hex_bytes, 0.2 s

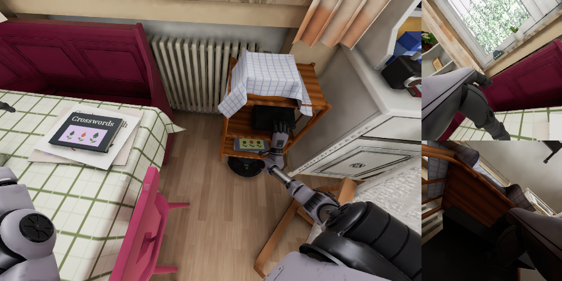R 358 669 493, 11 -2 99, -5 -100 -1, 37, tips 15 20 124, 23 71 126, 5 71 125, -13 71 122, -33 71 109. L -629 308 349, -21 82 53, 34 57 -75, 96, tips 15 12 123, 26 -105 124, 5 -106 125, -16 -106 122, -40 -102 103. Base. Head -37 60. Camera 783, 0 87 50, 100 0 0

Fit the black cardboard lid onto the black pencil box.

7F97E77DD87B8038696BF8007A37FA8098527FD8008527FD7FC8528017F583F802800800800800800800000800800800800800800800800800800800800800800800800800800800800
